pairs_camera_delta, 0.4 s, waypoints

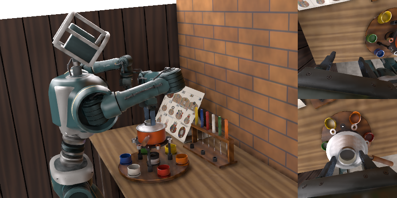R 5 104 1746, 8 96 25, 35 21 -91, 70. L -108 -2 2020, 8 96 26, 1 26 -96, 71. Base. Camera 803, -8 -96 -27

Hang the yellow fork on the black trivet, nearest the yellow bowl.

R: position x=-1 y=-13 z=-5 rotation rx=+0.0 ry=-0.1 rz=+0.0 grip=+1 | L: position x=+15 y=-1 z=-4 rotation rx=+0.2 ry=-0.8 rz=-1.1 grip=-40 | base forward=+0 left=+0 turn_left=+0.0
